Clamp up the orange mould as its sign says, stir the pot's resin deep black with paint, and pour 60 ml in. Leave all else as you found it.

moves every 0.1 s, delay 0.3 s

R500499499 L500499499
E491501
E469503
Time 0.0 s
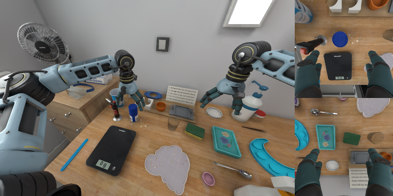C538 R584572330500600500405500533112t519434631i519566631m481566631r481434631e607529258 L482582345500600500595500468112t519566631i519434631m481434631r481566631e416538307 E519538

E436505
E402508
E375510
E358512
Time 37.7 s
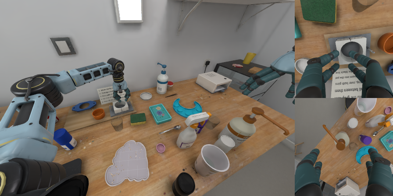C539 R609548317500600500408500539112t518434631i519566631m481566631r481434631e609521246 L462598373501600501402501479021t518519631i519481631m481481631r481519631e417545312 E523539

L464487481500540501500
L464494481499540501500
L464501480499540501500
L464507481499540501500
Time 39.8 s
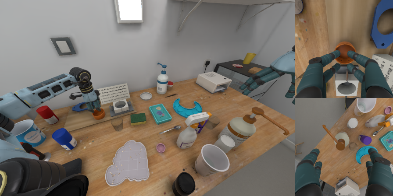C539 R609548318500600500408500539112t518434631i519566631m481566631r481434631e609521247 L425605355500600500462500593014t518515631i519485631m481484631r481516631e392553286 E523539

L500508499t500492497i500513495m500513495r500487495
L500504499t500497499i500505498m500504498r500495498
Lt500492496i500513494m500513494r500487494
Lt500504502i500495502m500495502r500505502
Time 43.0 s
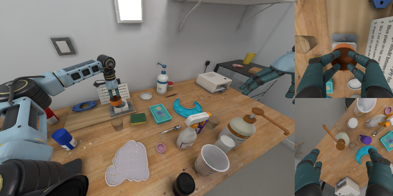C539 R609548318500600500408500539112t518434631i519566631m481566631r481434631e609521246 L455595370500600499462501592016t518517631i519484631m481484631r481516631e411545308 E523539

L500502499
Lt502510502i500486502r500510502
Lm500487503
hold
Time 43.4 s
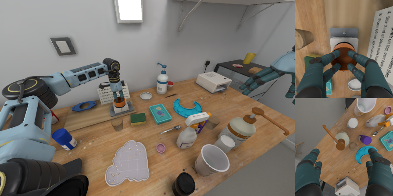C539 R609548317500600500408500539112t518434631i519566631m481566631r481434631e609521246 L458600372500600499462501592016t518516631i519484631m481484631r481516631e413546310 E523539

Li500485502m500486503r500511502
hold
Lt502511501m500485503
L500500499i500484502r500512502
L499502499
L499503499m500484503
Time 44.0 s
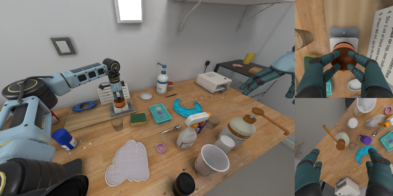C539 R609548317500600500408500539112t518434631i519566631m481566631r481434631e609521246 L458600372500600500462500592016t518517631i519484631m481484631r481516631e413546310 E523539

L499504498t503512502i500484502r500513502
L500504498i500483502
L500504499m500483503r500514502
L500505499i500483503
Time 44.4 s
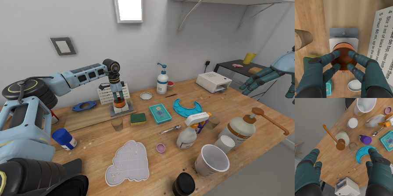C539 R609548317500600500408500539112t518434631i519566631m481566631r481434631e609521246 L458601372500600500462500592017t518516630i519484630m481484631r481516631e413546310 E523539

L500506499t503513503
L501506499i500482503m500482503r500515502
L501507499
L500507499t503514503
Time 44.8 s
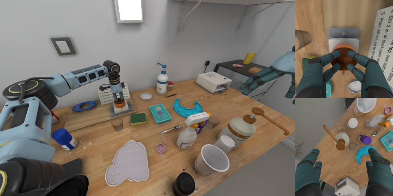C539 R609548317500600500408500539112t518434631i519566631m481566631r481434631e609521246 L458603372500600500462500592017t518516630i519484630m481484631r481516631e413547310 E523539

L500509498i500481503m500481503r500516502
L500509498
L500509499
L500508499t503515503i500480503m500480503r500517502
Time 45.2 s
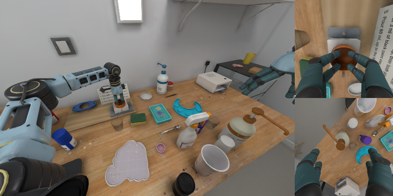C539 R609548317500600500408500539112t518434631i519566631m481566631r481434631e609521246 L458606372500600500462500592017t518516631i519484630m481484631r481516631e413547310 E523539

L500507499
L500506499t504515503m500479503
L500504499i500479504r500518503
Lt504516503m500478503
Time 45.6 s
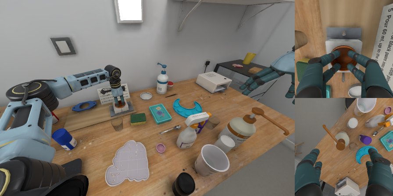C539 R609548317500600500408500539112t518434631i519566631m481566631r481434631e609521246 L458609372500600500462500592017t518517631i519484630m481484631r481516630e413548310 E523539

hold
Li500478503r500519503
Lm500477503
Li500477503
Lt502504503i500494503m500492503r500506503
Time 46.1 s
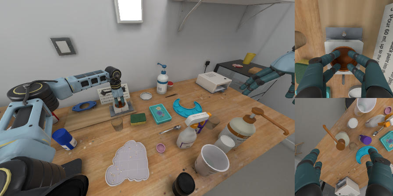C539 R609548318500600500408500539112t518434631i519566631m481566631r481434631e609521246 L458610372500600500462500592016t518517631i519484631m481484631r481516630e413549310 E523539

Lt501498501i500502501m500501501r500499501
Lt500496500i500504500m500503500r500497500
Li500503499m500503500
Lt500490496i500514494m500513495r500487495
Lt500484493i500524488m500523489r500476489
Lt500480490i500530483m500529483r500471483
Lt500501501i500499501m500500501r500501501
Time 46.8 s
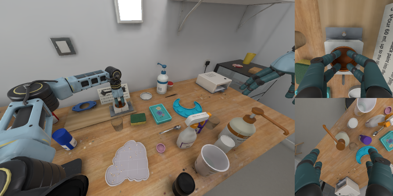C539 R609548318500600500408500539112t518434631i519566631m481566631r481434631e609521246 L458611372500600500462500592011t519514631i519486631m481486631r481514631e413549310 E523539

L500498499t500495498i500508496m500510496r500492496
L500491499t500501501i500499501m500500501r500501501
L500483499t500503502i500494503m500496503r500504503
L500477499m500495502e502492501
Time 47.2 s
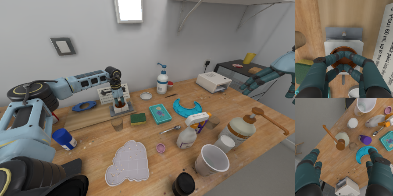C539 R609548317500600500408500539112t518434631i519566631m481566631r481434631e609521246 L458611372500600500462500592000t519507629i519495628m481494629r481506628e413549310 E523539

L500477498i500496502e502489500
L501483499e502492500
hold
R500499499 L500496499
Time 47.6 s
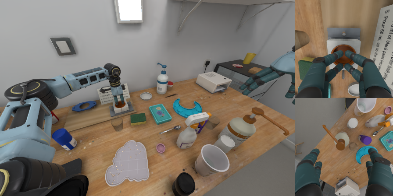C539 R609548317500600500408500539112t518434631i519566631m481566631r481434631e609521246 L458605372500600500462500592003t518510631i519491631m481491631r481510631e413548310 E523539

hold
hold
hold
hold
L496491499t500512500i500488500m500489500r500511500
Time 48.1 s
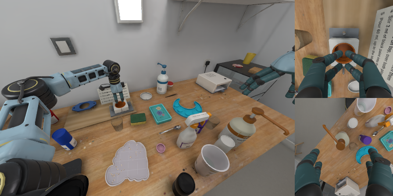C539 R609547318500600500408500539112t518434631i519566631m481566631r481434631e609521246 L458602372500600500462500592004t518510631i519490631m481489631r481510631e413546310 E523539

L490482499t500524500i500476500m500477500r500523500
L480466500t500533500i500466500m500466500r500534500
L471454500t500537500i500461500m500461500r500539500
L463447500t500529499i500469499m500469499r500532499
L458448500m500480499
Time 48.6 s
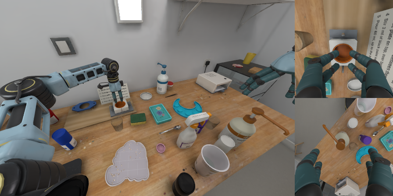C539 R609548318500600500408500539112t518434631i519566631m481566631r481434631e608521246 L456598372500600500462500592033t518526632i519476632m481476632r481523632e412545309 E523539

L451453501
L446461501
L440474501
L436488501
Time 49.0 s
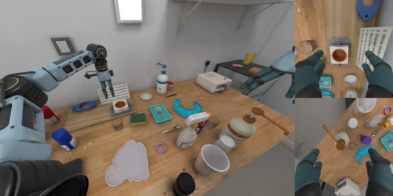C539 R609547318500600500408500539112t518434631i519566631m481566631r481434631e609521246 L443581373501600500462500592100t518559631i519442631m481442631r481558632e409542306 E523539

L436506501
L438521501
L443535501
L448543501
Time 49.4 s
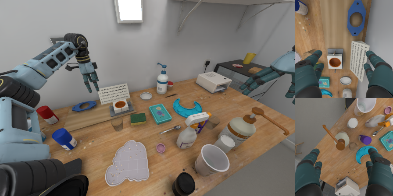C539 R609547318500600500408500539112t518434631i519566631m481566631r481434631e609521246 L423573374501600500462501592103t518560631i519440631m481440631r481560631e406541303 E523539

L455551501
L460554500501500501500
L470551500
L479544499
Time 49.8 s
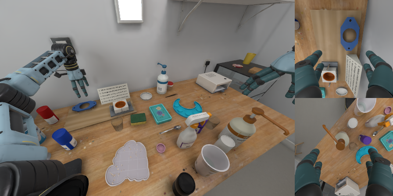C539 R609547318500600500408500539112t518434631i519566631m481566631r481434631e609521246 L403585374501600499462501592103t518560631i519440631m481440631r481560631e402545300 E523539

L489531499
L495519499
L499508499
hold
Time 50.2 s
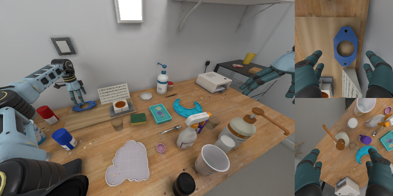C539 R609547318500600500408500539112t518434631i519566631m481566631r481434631e609521246 L394602375501600499462501592103t518560631i519440631m481440631r481560631e400549298 E523539

hold
hold
L500503499
L500509500
L499517501
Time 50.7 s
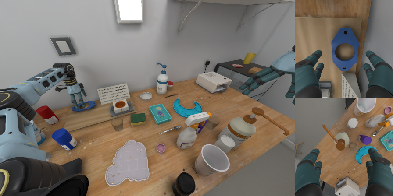C539 R609547318500600500408500539112t518434631i519566631m481566631r481434631e609521246 L393606375500600500462500592103t518560631i519440631m481440631r481560631e400550298 E523539

L499522501e505502505
L500523501e505502505
L500520500e504502504
L501514499
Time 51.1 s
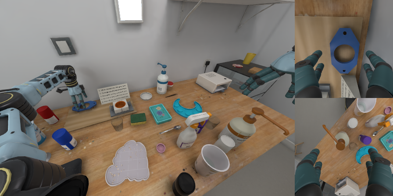C539 R609547318500600500408500539112t518434631i519566631m481566631r481434631e609521246 L392610375500600500462500592103t518560631i519440631m481440631r481560631e400551299 E523539

L500509498
L501505498
hold
hold
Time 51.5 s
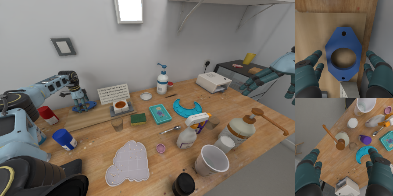C539 R609548318500600500408500539112t518434631i519566631m481566631r481434631e609521246 L392617376500600500462500592103t518560631i519440631m481440631r481560631e401552300 E523539

hold
Lt500495500i500506500m500505500r500496500
L500498499
Lt500495500r500496500
Lt500495500i500505500m500504500r500496500
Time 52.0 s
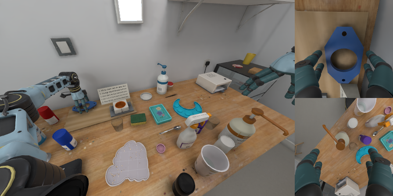C539 R609548318500600500408500539112t518434631i519566631m481566631r481434631e609521246 L392618376500600500462500592103t518560631i519440631m481440631r481560631e401553300 E523539

Lt500495500i500505500m500504500r500496500
Lt500495500i500505500m500504500r500496500
Lt500495500i500505500m500504500r500496500
Lt500495500i500501500m500504500r500496500
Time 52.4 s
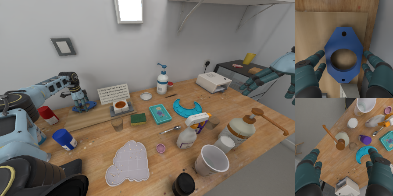C539 R609548318500600500408500539112t518434631i519566631m481566631r481434631e609521246 L392618376500600500462500592090t518553631i519447631m481446631r481555631e401553300 E523539

Lt500499500m500504500r500496500
Lm500500499r500496500
Lr500496500
Lt500494501i500508501m500507501r500494501
Lt500485500i500522500m500522500r500481500
Lt500476498i500535497m500536497r500468497
Lt500475497i500538495m500538495r500464495
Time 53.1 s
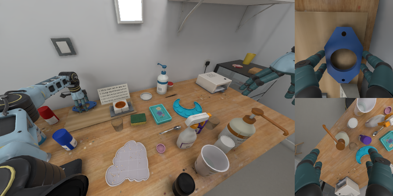C539 R609548318500600500408500539112t518434631i519566631m481566631r481434631e609521246 L392618376500600500462500592082t518548631i519450631m481450631r481549631e401553300 E523539

L501493498t500476498i500538495
L502487497
L507476488
L513469477
L522465465
L529467458
